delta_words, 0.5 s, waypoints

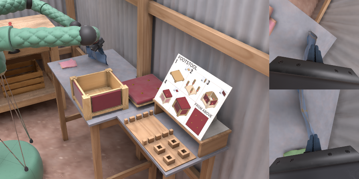R -245 988 2115, 33 88 33, 58 -47 67, 2. L -370 988 2236, 32 89 33, 60 -46 65, 2. Base. Camera 1103, 0 53 85, 100 -1 0

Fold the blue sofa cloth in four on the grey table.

R left 25 down 25 near 25 cw 1 tipleft 1 close 1 L left 25 down 25 near 25 tipleft 1 close 1 B500500500
